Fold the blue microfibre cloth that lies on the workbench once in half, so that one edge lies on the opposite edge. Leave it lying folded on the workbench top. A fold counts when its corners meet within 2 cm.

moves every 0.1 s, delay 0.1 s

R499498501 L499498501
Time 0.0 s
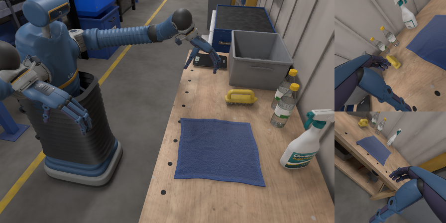C542 R425619365500600500598500480116t515473639i523611642m506611642r489611637e283592355 L540632472500600500402500520116t515527639i523389642m506389642r490388637e483633584

R499498501501500495500t500503501i500496500m500496500r500496500 L499499499t500497501i500504500m500504500r500504500
R500498500503500488500t500506502i500493500m500493500r500493500 L498499497t500494502i500507500m500507500r500507500
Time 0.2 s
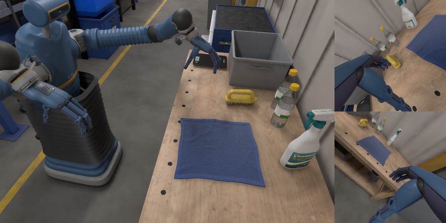C542 R425619365501600500598500480116t515473639i523611642m506611642r489611637e283592355 L540632472500600500402500520116t515527639i523389642m506389642r490389637e483633584

R501499500504500484500t500509502i500490500m500490500r500490500 L497500494t500491502i500510500m500510500r500510500
R502500500504500482500t500510501i500490500m500490500r500490500 L496500491500499500500t500490501i500510500m500511500r500510500
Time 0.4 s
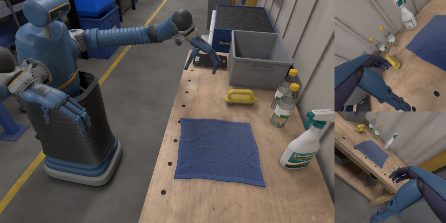C542 R426619365511599503597490480113t515478640i523605642m506606642r489606637e280597354 L540633471500600500402500520113t515522640i523395642m506395642r490394637e483633583

R505501500504500482500t500509503i500490500m500489500r500489500 L496501489t500491503i500511500m500511500r500511500
R508501501504499482500t500509501i500490500m500489500r500489500 L496502487500499500500t500491501i500511500m500511500r500511500
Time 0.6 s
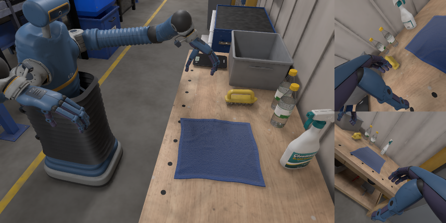C542 R428619365527596507595475480096t515485642i523597642m506597642r490597637e273606353 L539633467500600500402500519096t515514642i523403642m506404642r490403637e483633580

R512502500503499482500t500511500i500489500m500489500r500489500 L495503485t500489500i500511500m500510500r500511500
R516503500503500482500t500512500i500489500m500489500r500490500 L494504483500499500500t500488500i500510500m500510500r500510500
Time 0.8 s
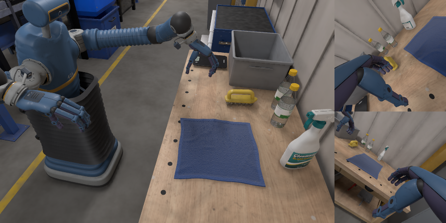C542 R432619365540591509591463480082t515492643i523590642m506590642r490590637e271610353 L538634464499600501402499518082t516507643i523411642m506410642r490410637e483634577

R521505499503500485500t500505500i500489500m500489500r500490500 L493504483t499496499i500510500m500511500r500510500
R527506499503499488500t500504500i500489500m500489500r500489500 L493505483500499501500t499497500i500510500m500511500r500511500
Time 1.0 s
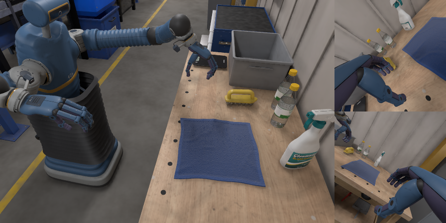C542 R437620364550586511586453479071t515496645i523583642m506583642r490584637e271612352 L537635460499600501402499518072t515504645i523417642m506417642r490416637e483634573

R535507499501499493500i500489500m500490500r500489500 L494506483500498501500t500496498i500511500m500511500r500511500
R542509498500499497500t500506499i500489500m500490500r500489500 L493506483t501493499i500511500m500511500r500511500e498500482
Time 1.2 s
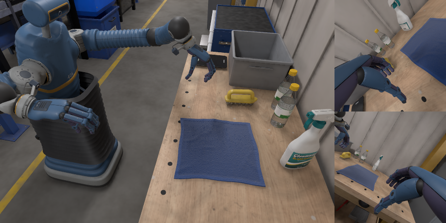C542 R442622364554583513583449479065t515497643i523577642m506577642r490578637e273614351 L536637457498600501401498517067t514504643i523422642m506423642r490422637e483634572

R545510498499499499500t500506501i500490500m500490500r500489500 L493506484t500494501i500511500m500511500r500511500e498500484
R546511498499499500500t499507501i500490500m500489500r500489500 L493505484499499500500t500493501i500511500m500511500r500511500e498501482
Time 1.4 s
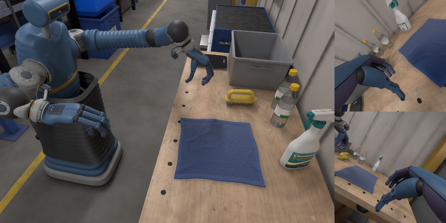C542 R454625363555583513583448480052t515501643i523568642m506569642r490569637e287621343 L534639453498600501401498516052t515499643i523431642m506432642r490431637e482634567

R545510499499499500500t500509501i500495500m500490500r500495500 L493505483t500491501i500507500m500505500r500505500
R543512499499499500500t500511501i500495500m500495500r500495500 L493507485500499500500t500489501i500505500m500505500r500505500
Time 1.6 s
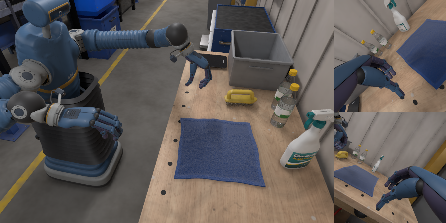C542 R464628362554583513584449481041t515507644i523563642m506562642r490563637e300631338 L533640448498600500401498515041t515494644i523438642m506437642r490437637e482634564

R541512499499499501500t500511501i500496500m500497500r500496500 L493508486500499500500t500489501i500504500m500504500r500504500
R541512499498499504500t500511500e571562492 L494507486500499500500t500488500
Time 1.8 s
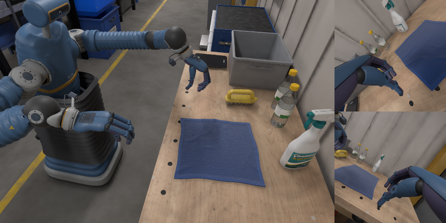C542 R471630362554583513584449482034t515512644i523562642m506560642r490562638e306638336 L532642446498600501401498514035t515488644i523439642m506439642r490438637e482635563

R541512499497499506500t500503500i500499500 L495507487500499500500t500497500i500501500m500501500
R543513500496499509500t500509501i499493498m500496499 L494507486500499500500t500491501i499506498m500503499
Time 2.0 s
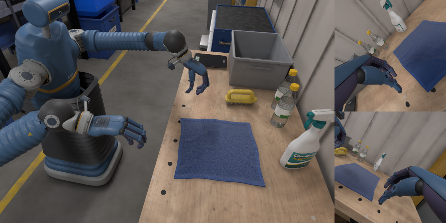C542 R482634361549586513587453483025t515519644i523559642m506559642r490560637e329656334 L531644442498600501401498514024t515480644i523441642m506441642r490440637e481635559

R544516500496499512500t500502500i500499500m500499500 L495510486t500499500i500499500m501500500
R546517500496499514500t500504500i500501500m500501500 L496511487499499500500t500496499i500499500m500499500
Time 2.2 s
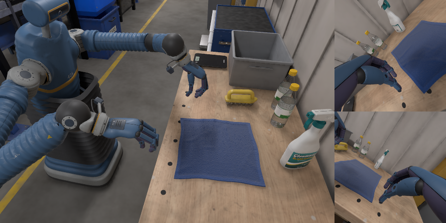C542 R491638360541590511591460485018t515523645i522556641m506557642r490559637e346664335 L530647439498600501401498513019t515477645i522444641m506442642r490440637e480636556

R545518499495499515500t500505500i500499500m500500499 L497512487499498501500t500493500i500502500m500501500
R544519500495499516500t500499500i500501500m500501500 L498513488t499500500i500499500m500499500
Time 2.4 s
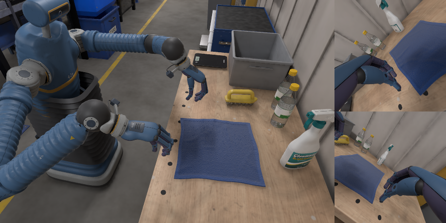C542 R498642360534594510594468487020t515523645i523558642m506559642r490559637e354666337 L529649436497600500401497512021t515477644i523442642m506441642r490440637e480637555

R542519499495499516500t500500499i500502500m500501500r500501500 L499513490500499500500t500501500
R539520500495499516500i500502501m500501501r500501500 L501512493m500499500
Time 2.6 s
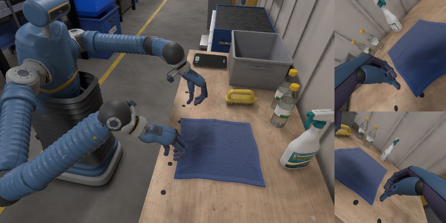C542 R507646359522597507597479489019t515524645i523557642m506558642r490559637e368667341 L529652434497600500401497511018t515475645i523443642m506442642r490440637e480639552

R533519499495499514500r499500500e547493519 L502510495500499500500
R526517500496500512500r500499500 L502509498
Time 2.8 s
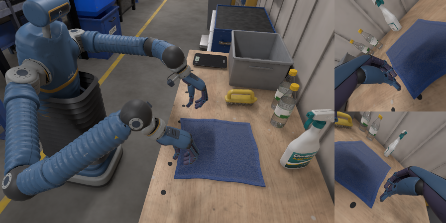C542 R515651359510599504599490490019t515525644i523559642m506559642r490560637e381666345 L530655432497600500401497511021t515477644i523441642m506441642r490440637e479640550

R519514499497500509500 L502507499
R514512500498500506500 L502504500
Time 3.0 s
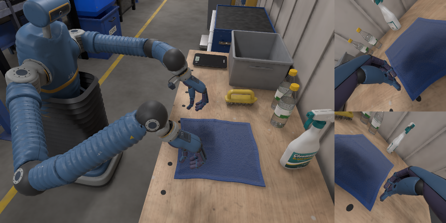C542 R520656358500600502600500490018t515526644i523559643m506559642r489559637e391664350 L531658431497600500401496510021t515477644i523441642m506441642r490440637e479642549

R508508500498500504500 L502503501
R503504501 Le499500496
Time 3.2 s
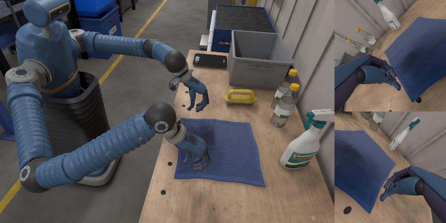C542 R522658358497600501600503491018t515526644i523559643m506559642r490559637e393664351 L531659431496600500401496510021t515477644i523441642m506441642r490440637e479642549

hold
hold
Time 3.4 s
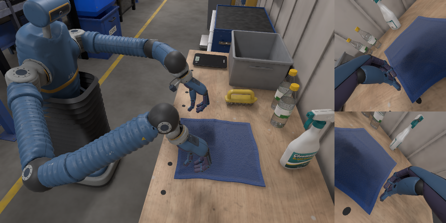C542 R523659358496600500599504490018t515526644i523559643m506559642r490559637e394664352 L532659431497600500401497510021t515477644i523441642m506441642r490440637e479642549

hold
hold
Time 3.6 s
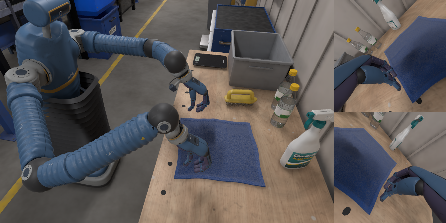C542 R522659358496600500599504490018t515526644i523559643m506559642r490559637e394664352 L531659431497600500401497510021t515477644i523441642m506441642r490440637e479642549

hold
R499497501
R498495502 L498496502
hold
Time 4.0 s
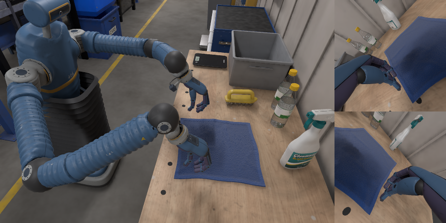C542 R523659358496600500599504490018t515526644i523559643m506559642r490559637e394664352 L532659431497600500401497510021t515477644i523441642m506441642r490440637e479642549

hold
L499498501
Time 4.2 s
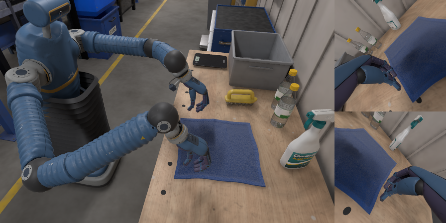C542 R522659358496600500599503490018t515526644i523559643m506559642r490559637e394664352 L531659431497600500401497510021t515477644i523441642m506441642r490440637e479642550

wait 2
R505501504 L503502497e498494491
R511506507 L508507492e496488489
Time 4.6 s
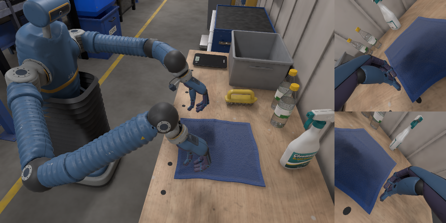C542 R522659358496600500599504490018t515526644i523559643m506559642r490559637e394664352 L531659431497600500401497510021t515477644i523441642m506441642r490440637e479642549

R516513509 L513512488e495484484
R518517510 L514516486e493483483
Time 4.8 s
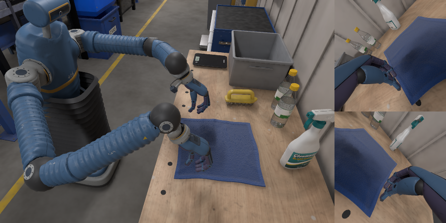C542 R526661360496600500599504490018t515526644i523558643m506559642r490559637e397665354 L534661429496600501401496510021t515477644i523441642m506441642r490440637e478636547

R516521509 L512520488e494488482
R512517508 L510517491e494491486
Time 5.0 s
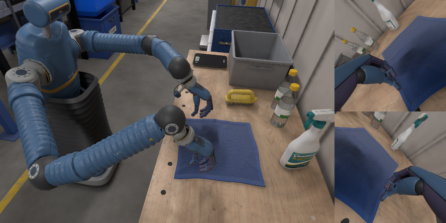C542 R530666361496600500599504490018t515526644i523559643m506559642r490559637e399666355 L537666425496600501401496510021t515477644i523441642m506441642r490440637e477633545

R507518506 L506518495e496497488
R504514504 L504515497e497503490
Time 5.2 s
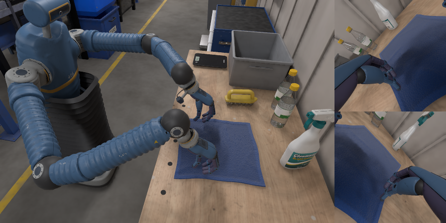C542 R532670363496600500599504490018t515526644i523559643m506559642r490559637e400668356 L539670423496600501401496510021t515477644i523441642m506441642r490440637e476631543

R501511502 L501511499
R500508502 L499508500
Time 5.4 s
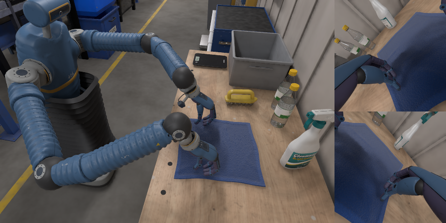C542 R533673363496600500599504490018t515526644i523559643m506559642r490559637e400669356 L540673423496600500401496510021t515477644i523441642m506441642r490440637e476631543

L499503501
Ri501501500 Lt500499500
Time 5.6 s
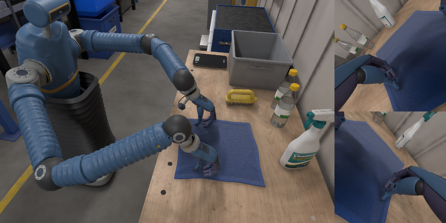C542 R533675363497600500599503490018t515525644i523558642m506559642r490559637e400670356 L540675423497600500401497510021t515477644i523441642m506441642r490440637e476632543

R500501501t500498500
hold
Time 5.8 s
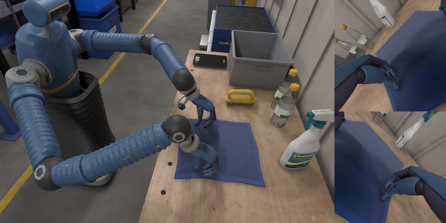C542 R533675363497600500599503490018t515525644i523558642m506559642r490559637e400670356 L540675423497600500401497510020t515476644i523441642m506441642r490440637e476633543

Rt500498500
R498501504t500498500i500502500 L498501504i501500501
R497500508 L497501508m500500501
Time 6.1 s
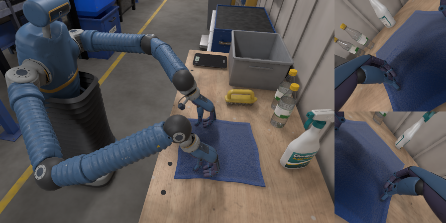C542 R533675364497600500599503490018t515525644i523558642m506559642r490559637e400670356 L540675423496600500401496510020t515476644i523441642m506441642r490440637e477633543

R496500515t501497500 L496501516
R494500523 L494501523
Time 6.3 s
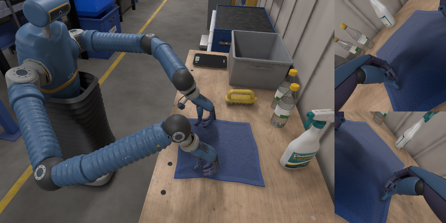C542 R532675365497600500599503490019t514525644i523559642m506559642r490559637e399671356 L539675424497600500401497510019t515475644i524441643m506441642r490440637e478633547

R493500528 L493501528
R492500529m500501500 L492501529i499500500e507502525
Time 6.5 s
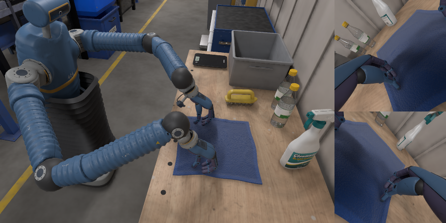C542 R532675369497600500599503490019t514524644i523559642m506559642r490559637e399671356 L538675428497600500401497510019t516475644i524441643m506441642r490440637e478633550

R492500529e499505501 L493501529
R492500528t502498500i500501501e500504501 L493501529t499501500
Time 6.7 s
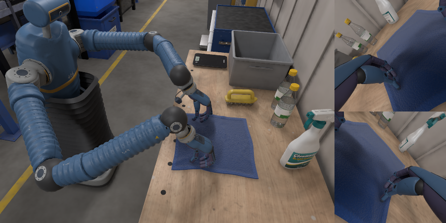C542 R530675376497600500599503490020t514524644i523559642m506559642r490559637e399672356 L537675435497600500401497510019t516475644i523441643m506441642r490441637e481633559

R493500524 L493501525
R495501519 L495501520t498501500
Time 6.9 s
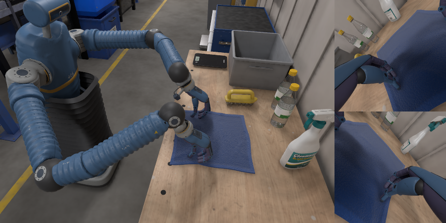C542 R528675381497600500599503490020t515524644i523559642m506559642r490559637e399673356 L535675440497600500401497510019t515475644i523441642m506441643r490441637e482633565

R497495512 L497496513m499499500
R500487505t501499500 L500487507
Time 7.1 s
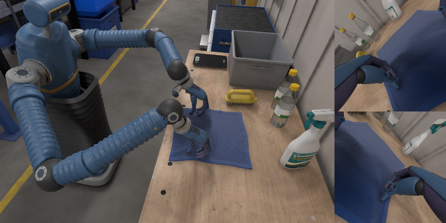C542 R528675384497600500599503490020t515523644i523559642m506559642r490559637e399673357 L535675444497600500401497510020t515476644i523441642m506441643r490441637e482633568

R506475500 L506476503499500500500
R515465497500500501500t499501500 L515465504t501500500m501500500
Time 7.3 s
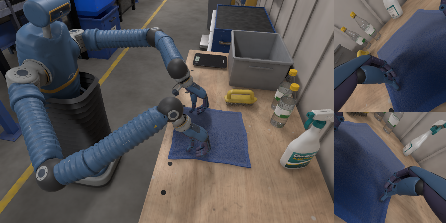C542 R528672385496600500599504490022t516523644i523560643m506559642r490559637e401671358 L535672444497600500401497510021t514476644i523441643m505440643r490441637e482631568

R527464495i500499500 L527465506498499501500e496487490
R538471491500500501500 L539471507498500501500
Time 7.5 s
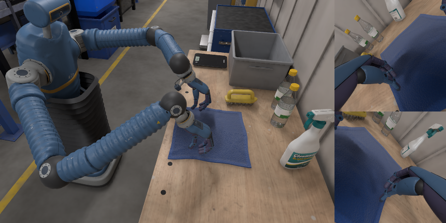C542 R533664384496600500599504490021t515523644i523560643m506559642r490559637e408666361 L539664445497600499401497510021t514476644i523441643m506440643r490441637e481628567

R546480488 L547480507498500500500
R550489486500500501500 L550489507498500500500
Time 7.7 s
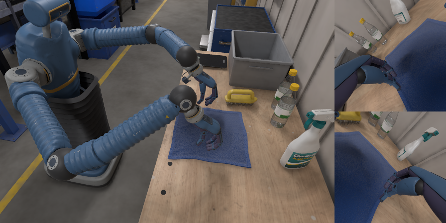C542 R539660382495600501599505491021t515523644i523559643m506559642r490559637e412663364 L546660446496600498401496510021t514476644i523441643m506441643r490441637e481626565

R549493486 L550494507497500500500e496503474
R546496488499500500500 L547496508e494501472
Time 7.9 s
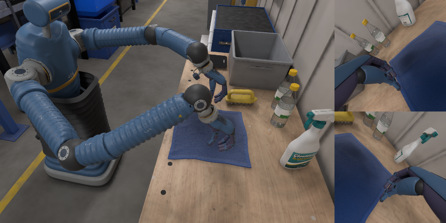C542 R552657378493600502599507491020t515524644i523559643m506559642r490559637e424655375 L560657447495600496401495510021t515476644i523441643m506441643r490441637e480626559

R538498490 L539497508498499499500
R527498493 L528498506
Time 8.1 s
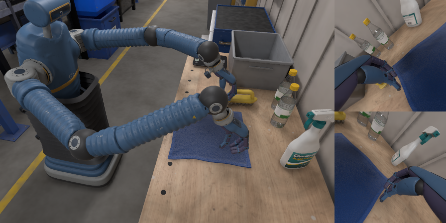C542 R560657376493600502599507491020t515524644i523559643m506559642r490559637e428652379 L567657448494600495401495510021t515476644i523441643m506441643r490441637e479626557

R515499496 L516500504499500499500
R506499499 L506499502
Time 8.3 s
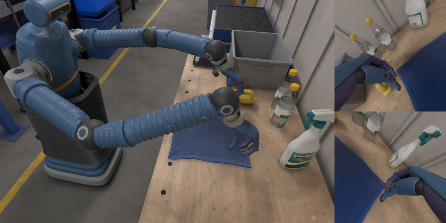C542 R567657374493600501599507491020t515524644i523559643m506559642r490559637e434647386 L575657449494600494401495509021t515476644i523441643m506441643r490441637e478626552

hold
hold
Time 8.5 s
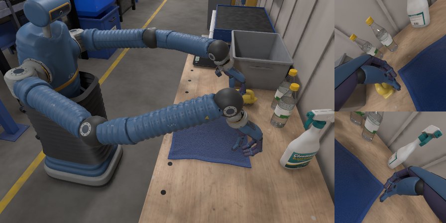C542 R568657373493600501599507491020t515524644i523559643m506559642r490559637e434647386 L576657449495600493401495510021t515476644i523441643m506441643r490441637e478626551

R499498501500500500500
R499498501 L499499501
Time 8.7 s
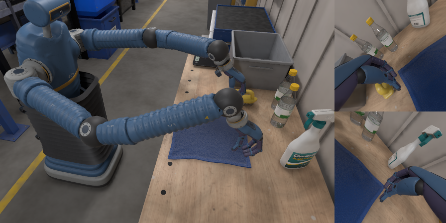C542 R568657373493600501599507491020t515524644i523559643m506559642r490559637e434647386 L576657449495600493401496509021t515476644i523441643m506441643r490441637e478626552

hold
R499499501 L500499501
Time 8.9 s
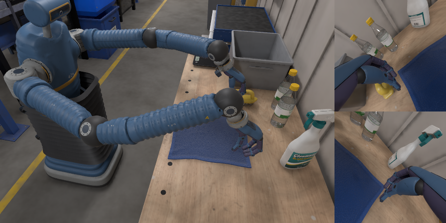C542 R568657373493600501599507491020t515524644i523559643m506559642r490559637e434647386 L576657449495600493401496509021t515476644i523441643m506441643r490441637e478626552

R504503501 L504503498
R510509501 L509508494
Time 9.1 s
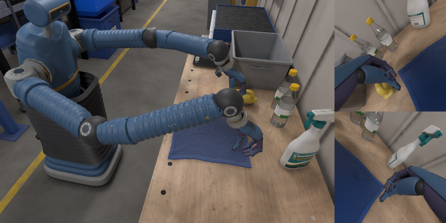C542 R568657373493600501599507491020t515524644i523559643m506559642r490559637e434647386 L576657449495600493401496509021t515476644i523441643m506441643r490441637e478626551

R516516501500501500500 L514515491500501500500
R517520502 L517520489
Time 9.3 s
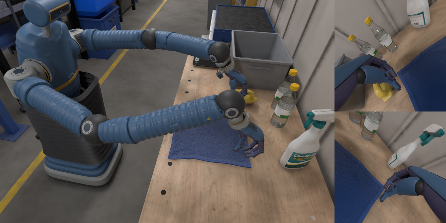C542 R571661373493600501599507490020t515524644i523559643m506559642r490559637e437646391 L579660447495600493401495510021t515476644i523441643m506441643r490441637e476628544

R515521501499501500500 L515522490500501499500
R510521501 L511521493
